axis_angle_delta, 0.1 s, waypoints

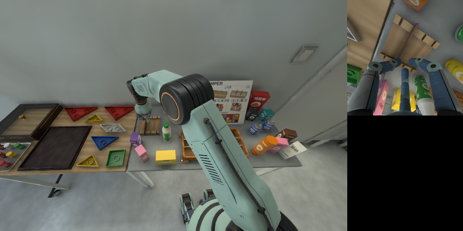R 516 310 899, -1 1 -100, -11 -99 -1, 19, tips 0 -18 146, 15 9 146, -15 8 146. Base. Camera 49 200 1490, 62 -9 -78, -14 -99 0

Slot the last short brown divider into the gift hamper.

position: 0.8 0.9 -1.5; rotation: 0.94 -0.04 0.34 1.6; thumb: 0.0 0.0 0.0; index: 0.0 0.0 0.0; middle: 0.0 0.0 0.0
base: 0.0 0.0 0.0
